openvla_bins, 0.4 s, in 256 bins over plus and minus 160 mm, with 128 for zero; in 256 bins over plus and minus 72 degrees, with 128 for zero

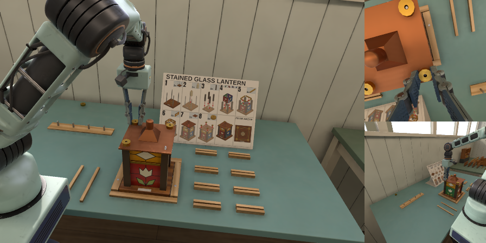R -161 -11 864, -8 85 51, -100 -10 1, 23. Base. Camera 657, 8 -85 -51

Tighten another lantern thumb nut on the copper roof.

128 128 128 122 197 169 0 128 128 128
